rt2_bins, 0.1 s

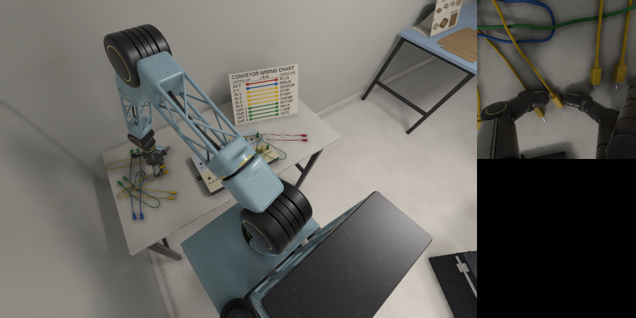R 690 167 4, -2 1 -100, 86 -50 -2, 23, tips 0 -24 158, 30 125 157, 0 22 160, -30 125 157. Base. Head -37 58. Camera -5 162 969, 43 -32 -85, -60 -80 0

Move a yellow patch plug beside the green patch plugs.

0 129 127 128 129 127 128 225 128 130 128 128 128 128 128 125 128 128 128 128 128 128 128 128 128
